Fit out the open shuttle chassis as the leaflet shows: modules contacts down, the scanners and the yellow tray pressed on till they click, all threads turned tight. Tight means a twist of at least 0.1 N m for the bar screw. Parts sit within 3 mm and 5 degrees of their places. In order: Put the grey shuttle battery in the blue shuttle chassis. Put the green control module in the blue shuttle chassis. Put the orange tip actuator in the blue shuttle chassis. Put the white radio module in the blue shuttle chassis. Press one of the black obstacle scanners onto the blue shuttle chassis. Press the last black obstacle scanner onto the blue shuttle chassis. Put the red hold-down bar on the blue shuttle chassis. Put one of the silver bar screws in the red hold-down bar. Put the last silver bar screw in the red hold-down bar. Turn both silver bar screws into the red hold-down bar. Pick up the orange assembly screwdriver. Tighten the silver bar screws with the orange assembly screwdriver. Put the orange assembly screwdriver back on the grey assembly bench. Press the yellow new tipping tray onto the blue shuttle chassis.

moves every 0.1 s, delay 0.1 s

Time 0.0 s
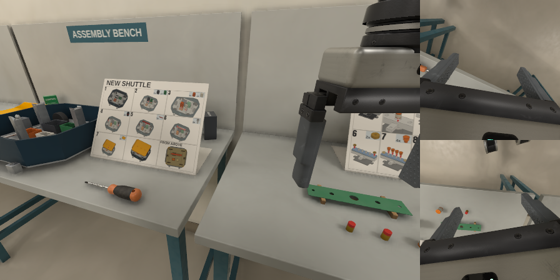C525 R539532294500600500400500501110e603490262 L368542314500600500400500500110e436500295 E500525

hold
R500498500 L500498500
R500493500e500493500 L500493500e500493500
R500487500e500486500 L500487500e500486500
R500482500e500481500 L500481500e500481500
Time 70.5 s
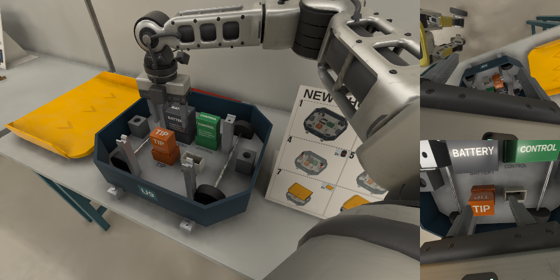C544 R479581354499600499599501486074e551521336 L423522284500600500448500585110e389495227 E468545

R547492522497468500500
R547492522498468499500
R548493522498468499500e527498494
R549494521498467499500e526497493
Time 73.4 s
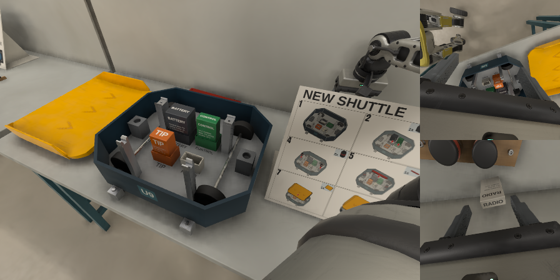C544 R611595386507597524404500529074e609531301 L423523284500600500448500585110e389495227 E468545

R499506502
R498512505499499499500
R498518507
R499521507
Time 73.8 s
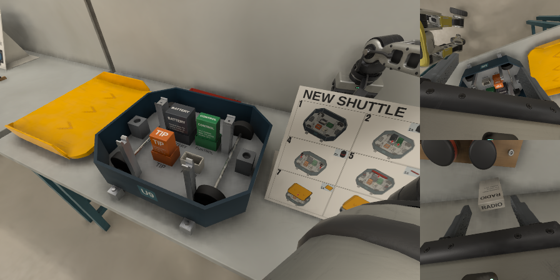C544 R611599388507597523404501528074e607532304 L423523284500600500448500585110e389495227 E468545

R501518505
R501512503
R500506501
hold
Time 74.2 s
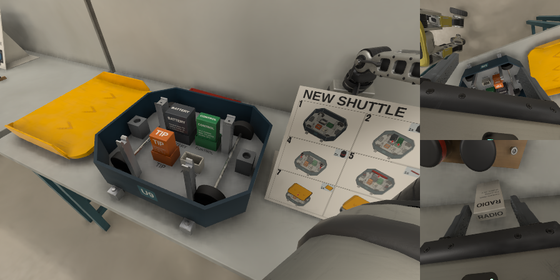C544 R611605389507597523404501528074e605532307 L423523284500600500448500585110e389495227 E468545

R500500500
hold
R500500500500501500460
hold
hold
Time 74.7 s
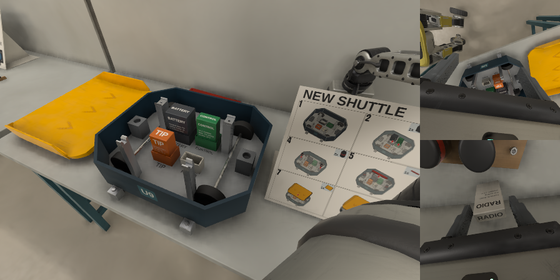C544 R611605389508597523404501529049e605532307 L423523284500600500448500585110e389495227 E468545

hold
R500499500
R500492500
R498484500500501500500
R491476498500506500500
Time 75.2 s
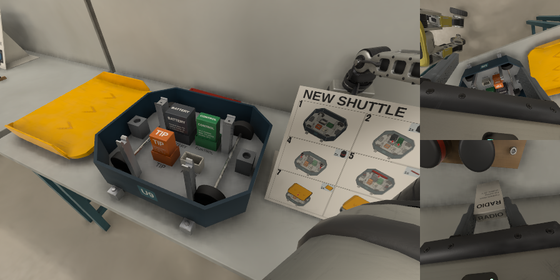C544 R611603389508597523404501529049e606532306 L423523284500600500448500585110e389495227 E468545

R482469495500513500500
R473466492500521500500
R465466491500526500500
R462467490500528500500
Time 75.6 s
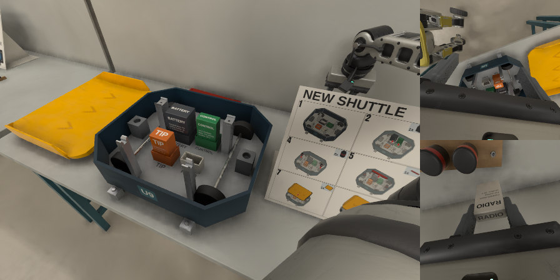C544 R601589387513597521414500551049e607531305 L423523284500600500448500585110e389495227 E468545

R462467490500529500500
R461468490500529500500
R461468490500528500500
R461467489499528500500
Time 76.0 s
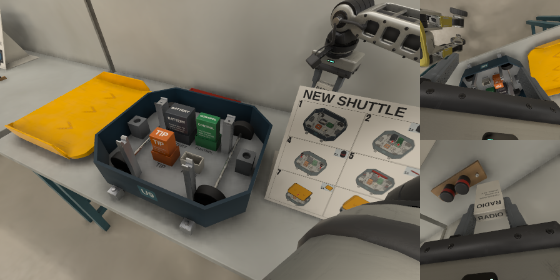C544 R584575382521597514444500583049e602529310 L423523284500600500448500585110e389495227 E468545

R461467489499529501500e480488519
R460469488500529500500
R459470488500529500500
R457473487500529500500e475484518
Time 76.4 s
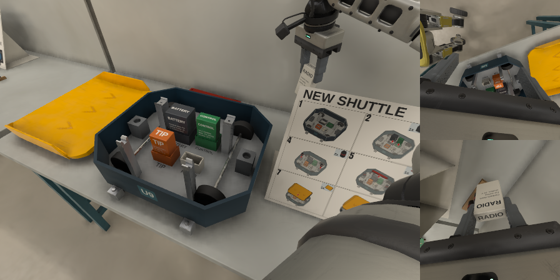C544 R569562378524597505479500598049e596525317 L423523284500600500448500585110e389495227 E468545

R456475486500530500500e474474515
R455478484500530500500e475471511
R454482483500531500500e474473509
R452488482500531500500e473477508
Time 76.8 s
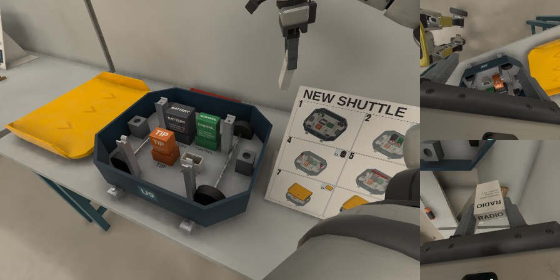C544 R547550371523597493529500596049e582512325 L423523284500600500448500585110e389495227 E468545

R451491482500530500500e473477506
R451495481500529500500e474479504
R451499479501530501500e477486504
R451505478501531501500
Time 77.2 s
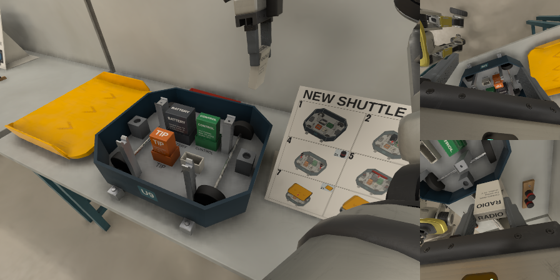C544 R525547362518597483569500573049e570503327 L423523284500600500448500585110e389495227 E468545

R453512478500531500500
R456519478499532500500
R459525477500534501500
R464532477500534501500
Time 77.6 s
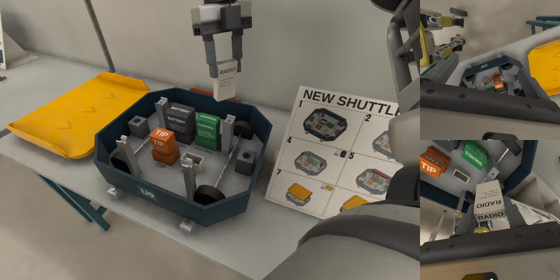C544 R507552354510597478592499538049e564503329 L423523284500600500448500585110e389495227 E468545

R470537478500533500500
R475541480500531500500
R479544482501529500500
R484542484501526501500
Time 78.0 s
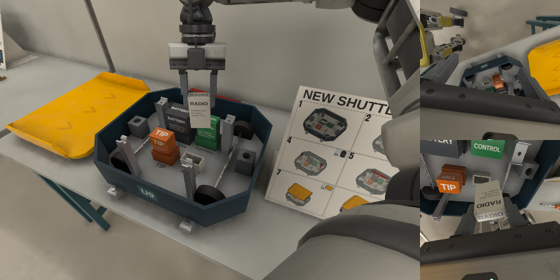C544 R492570343497597476599499484049e561508332 L423523284500600500448500585110e389495227 E468545

R488537487500521501500
R493526492500512501500
R497516497500504500500
R500508500
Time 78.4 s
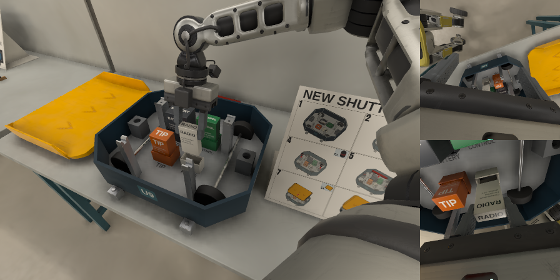C544 R487584338490597478591500459049e560512333 L423523284500600500448500585110e389495227 E468545

hold
hold
hold
R500503500
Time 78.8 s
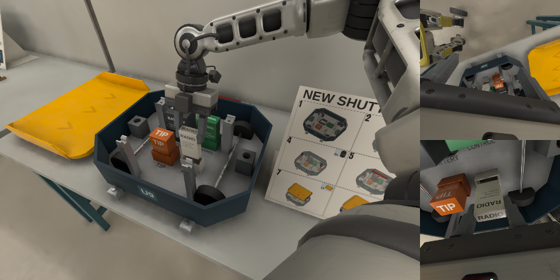C544 R487585339490597478591500459049e560513333 L423523284500600500448500585110e389495227 E468545

R500507500
R500508500
R501508500
R501508500
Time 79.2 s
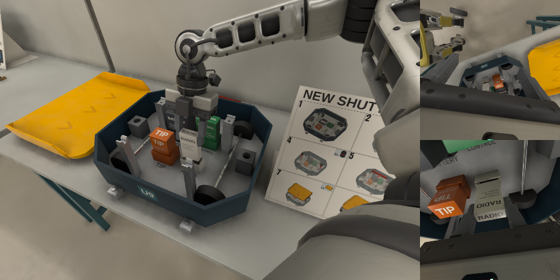C544 R487588339490597478591500459049e560514334 L423523284500600500448500585110e389495227 E468545

R500507500
hold
R500502501501500500500
hold
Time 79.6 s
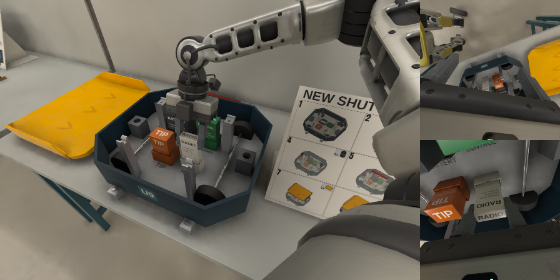C544 R487590338490597478591500459049e559515334 L423523284500600500448500585110e389495227 E468545

R501500501
R501500501
R501505501
R501512501
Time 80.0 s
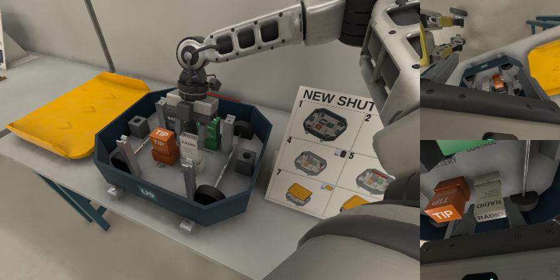C544 R487591338490597478591500459049e560515334 L423523284500600500448500585110e389495227 E468545

R501516501
R501516502
R501513502
R501510502501500500513
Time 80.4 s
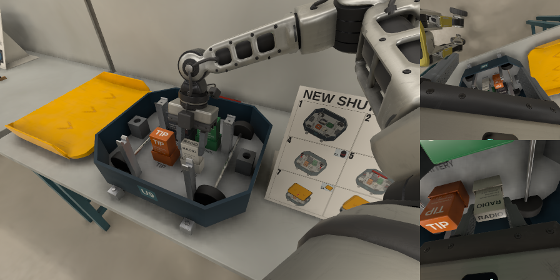C544 R487598338490597477591500459049e558518335 L423523284500600500448500585110e389495227 E468545

hold
hold
hold
hold
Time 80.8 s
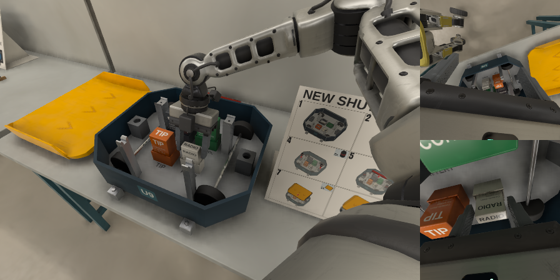C544 R488599339490597478591500459062e558519335 L423523284500600500448500585110e389495227 E468545

hold
hold
R500492500e500494499
R500483500e501490498
R502473501500501500500e507487496
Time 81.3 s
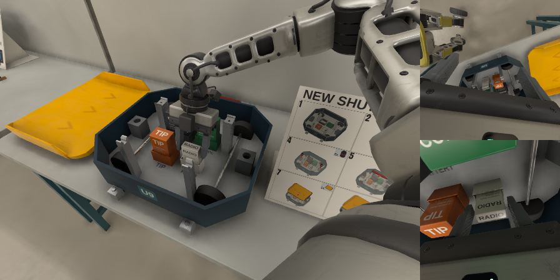C544 R488597339490597478591500459062e558518334 L423523284500600500448500585110e389495227 E468545

R507468504501504500500
R521471514503511498500
R535478523505519497496
R542482527505523496500
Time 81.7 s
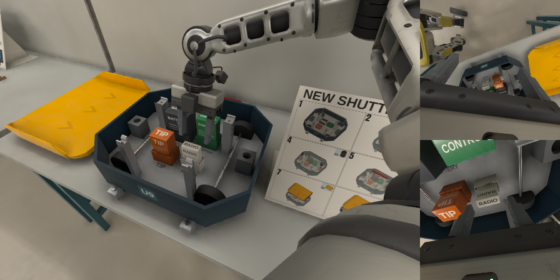C544 R494584343489598483585500448062e569511330 L423523284500600500448500585110e389495227 E468545

R544483527505523495500e535503487
R545484527505523495500
R546485527504524495500
R547487526503524494500
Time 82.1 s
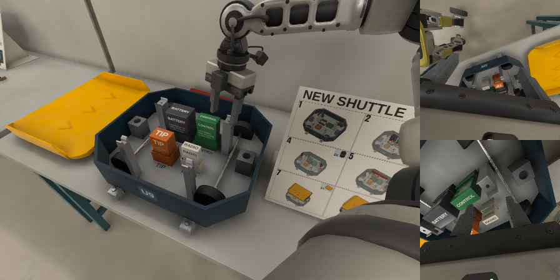C544 R514577355491599494561501421058e584513324 L423523284500600500448500585110e389496227 E468545

R548489524503524494500e522512488
R549491522502524495500
R550493521501524496500
R550494520501524496500
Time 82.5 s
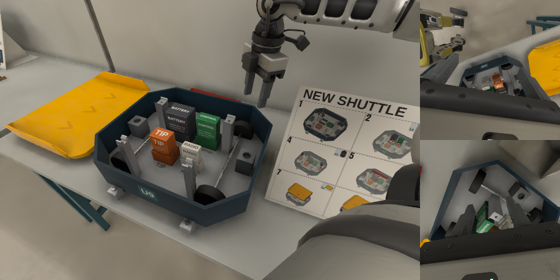C544 R536571365497600499528500404058e593518318 L423523284500600500448500585110e389495227 E468545

R551497518501524496500
R552502516500524496500
R552507513500525496500
R552512510499526495500
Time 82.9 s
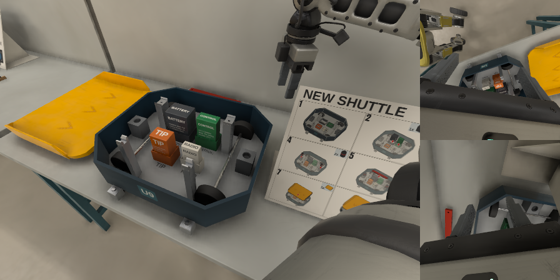C544 R559571372502600500491500400058e600523313 L423523284500600500448500585110e389495227 E468545

R551517507499526494500
R548524504498525493500
R546529501497525493500
R543532498496525493500
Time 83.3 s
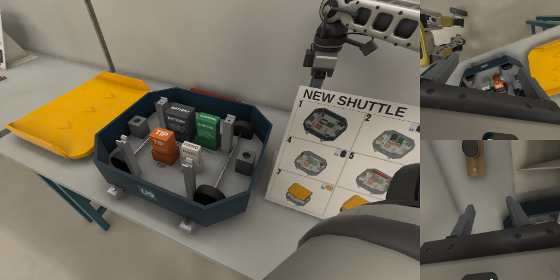C544 R581580375510599494453500412058e602526311 L423523284500600500448500585110e389495227 E468545

R541534495495524493500
R536533495495522494500
R529530495496519495500
R520521496497513496500
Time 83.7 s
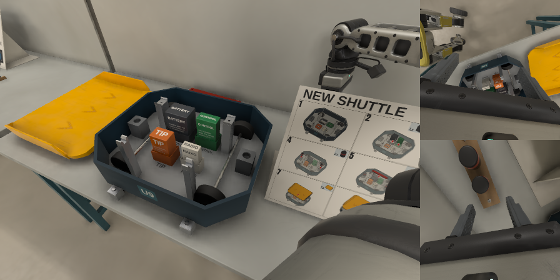C544 R598595373515597482425499434058e600528313 L423523284500600500448500585110e389495227 E468545

R513513497498508497500
R506506499
R501501500500501500500
hold
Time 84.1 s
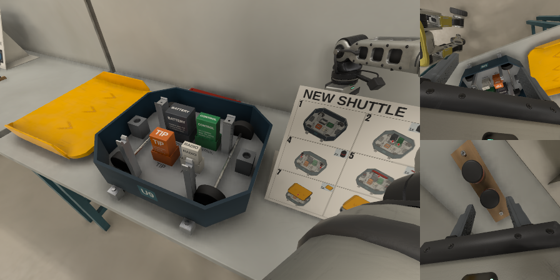C544 R603600371516596478418500442058e599528314 L423523284500600500448500585110e389495227 E468545

hold
R501506499
R502512497
R503518496499500500500
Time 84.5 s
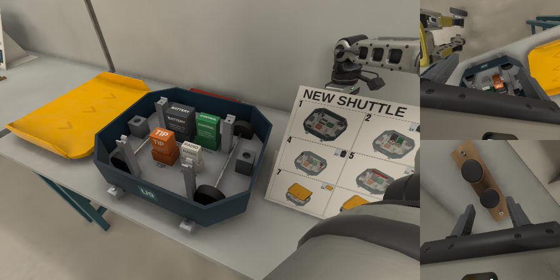C544 R603601371516596478418500443058e599529314 L423523284500600500448500585110e389495227 E468545

R504521495
R503518496
R502512497
R501505498
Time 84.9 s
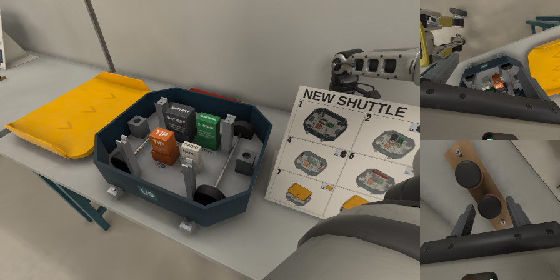C544 R604609369516596477418500443058e598530315 L423523284500600500448500585110e389495227 E468545

hold
hold
hold
R500500500500500500466
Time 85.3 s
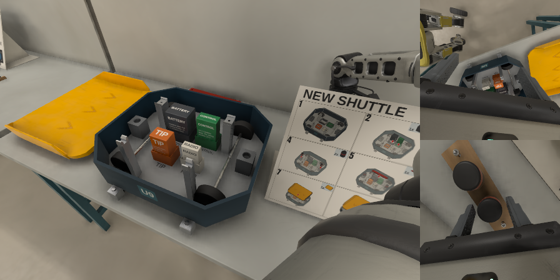C544 R604610369516596477418500443058e599530314 L423523284500600500448500585110e389495227 E468545

hold
hold
hold
R500496500
R500489500
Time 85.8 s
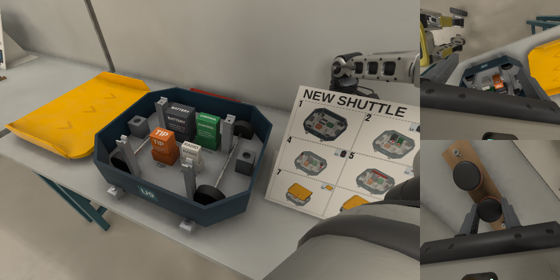C544 R604610369516596477418500443039e599530314 L423523284500600500448500585110e389495227 E468545

R498480500500499500500
R495472500500497500500
R486468501500492500500
R474467501500483500500
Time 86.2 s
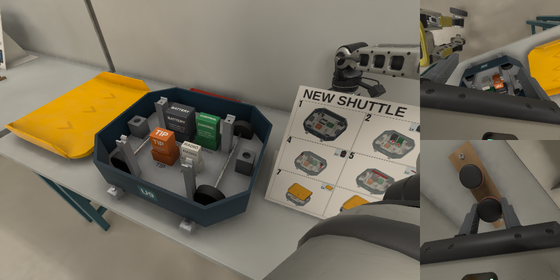C544 R603600369516596478420500440039e602529311 L423523284500600500448500585110e389495227 E468545

R464466501499477500500
R460466501499475500500
R459467502500475500500
R458469502500475500500
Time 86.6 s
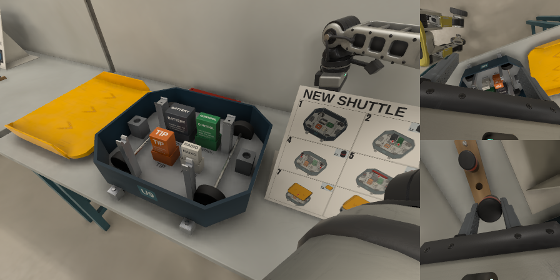C544 R587585370523596485446500416039e601527312 L423523284500600500448500585110e389495227 E468545

R457472502500474500500
R454474502499473500500
R452478502499473500500
R451482502500474501500
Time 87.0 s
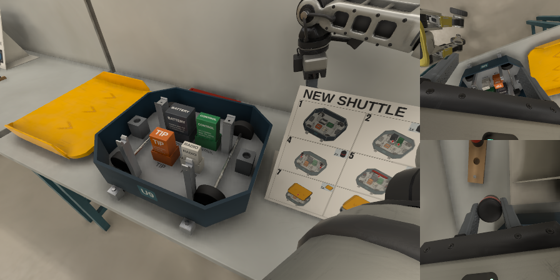C544 R567573371528596495484500401039e595522317 L423523284500600500448500585110e389495227 E468545

R449486502500474501500
R448490503500473500500
R447494503500474500500
R446497502500475501500
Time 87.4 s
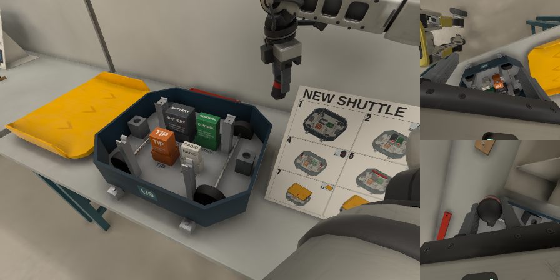C544 R545567372527596507524500403039e584517325 L423523284500600500448500585110e389495227 E468545

R446498502500475501500
R446500503500474500500e467490513
R446500503500474500500e465491512
R446499502500475501500e466494510
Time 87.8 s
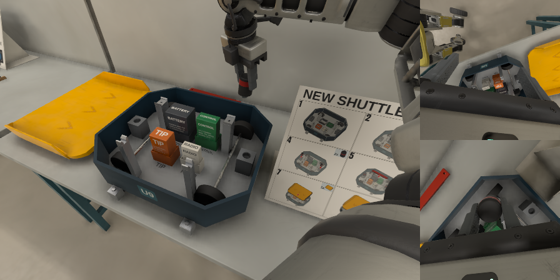C544 R523567373523596515556499417039e573514329 L423523284500600500448500585110e389495227 E468545

R446500502500475501500e466496508
R446500502501475501500
R446500502501475500500
R446499502500475500500
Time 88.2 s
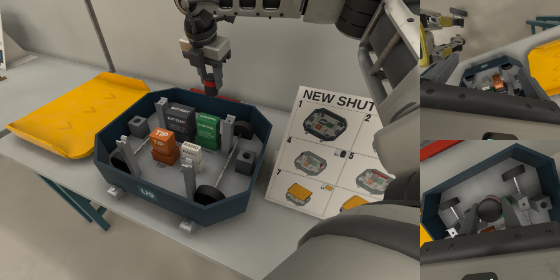C544 R499567374515596523583500445039e557513334 L423523284500600500448500585110e389495227 E468545

R445499501500475501500
R445500501500474501500
R446500502501474501500
R445499502501475501500
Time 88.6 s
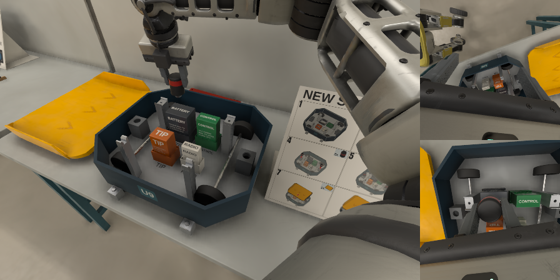C544 R472567375504596527599500486039e535514334 L423523284500600500448500585110e389495227 E468545

R445501501500473500500
R445504501500471500500
R451511501501468501500
R460520501501465501500
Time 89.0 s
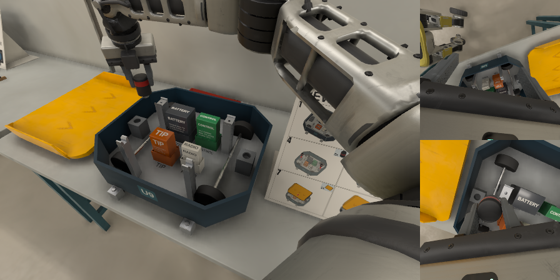C544 R447568376493596526596500529039e515519329 L423523284500600500448500585110e389495227 E468545

R476529501500467501500
R495535501500472501500
R505532502500481501500
R505522501500491500500
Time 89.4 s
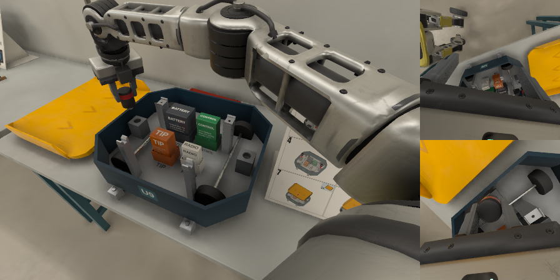C544 R440582376481596520573500568039e513528329 L423523284500600500448500585110e389495227 E468545

R502512500
R501505500
hold
hold
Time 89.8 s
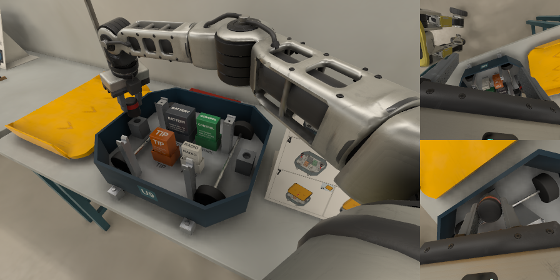C544 R440586376480596519570500572039e514529330 L423523284500600500448500585110e389495227 E468545

R501503500
R501507500
R500509500
R500509500
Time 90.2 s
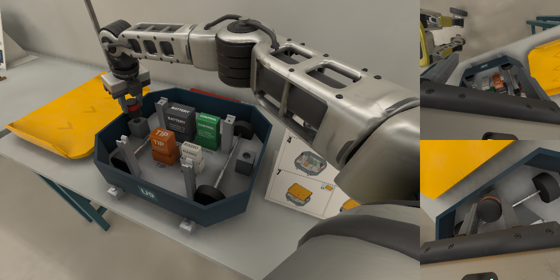C544 R440588376480596519570500572039e514531330 L423523284500600500448500585110e389495227 E468545

R500510499
R500510499
R500509500
R500509500
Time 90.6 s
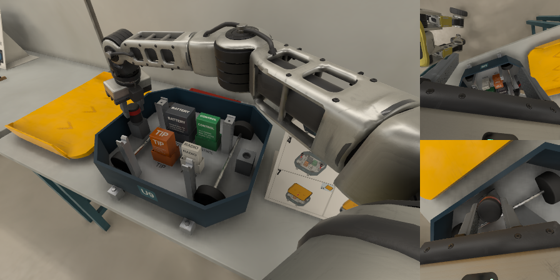C544 R440593376480596519570500572039e513533329 L423523284500600500448500585110e389495227 E468545

R501510500500501500500
R501513500
hold
hold
